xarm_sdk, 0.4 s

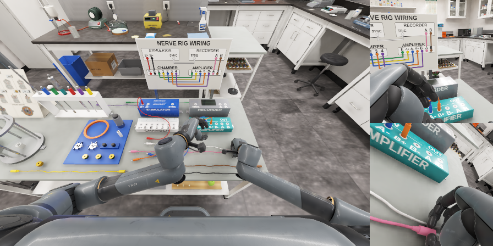R 440 -268 3, 0 -1 -100, 95 -31 0, 0, tips 17 33 107, 25 55 109, 6 44 74, -13 41 66. L 433 -84 211, 23 -63 -74, -96 -3 -27, 27, tips 17 -25 123, 25 -69 125, 6 -69 125, -13 -41 67. Base. Head 0 52. Camera 125 0 662, 62 0 -79, 0 -100 0
right.set_servo_cartesian([440.0, -268.4, 2.5, -179.9, 0.4, 72.1])
right.set_gripper_position(1)
right.move_thumb(17.0, 32.6, 107.5)
right.move_index(24.6, 55.0, 109.3)
right.move_middle(5.6, 43.5, 74.4)
right.move_ring(-13.1, 40.5, 66.3)
left.set_servo_cartesian([432.8, -84.3, 211.3, -159.8, -37.5, -100.8])
left.set_gripper_position(242)
left.move_thumb(16.9, -25.0, 123.4)
left.move_index(25.5, -68.7, 124.8)
left.move_middle(5.6, -68.9, 124.7)
left.move_ring(-13.1, -40.7, 67.0)
base.move(0.0, 0.0, 0.0)
head.move(0.0, 51.9)

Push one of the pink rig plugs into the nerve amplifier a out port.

right.set_servo_cartesian([439.6, -268.5, 0.9, -179.8, 0.4, 72.2])
right.set_gripper_position(0)
right.move_thumb(17.9, 38.8, 104.8)
right.move_index(23.6, 49.1, 105.7)
right.move_middle(5.6, 43.6, 69.6)
right.move_ring(-13.2, 40.6, 61.5)
left.set_servo_cartesian([432.8, -84.2, 211.3, -159.8, -37.5, -100.8])
left.set_gripper_position(245)
left.move_thumb(16.2, -25.0, 123.6)
left.move_index(25.8, -69.1, 124.8)
left.move_middle(5.6, -68.9, 124.8)
left.move_ring(-13.4, -40.4, 66.4)
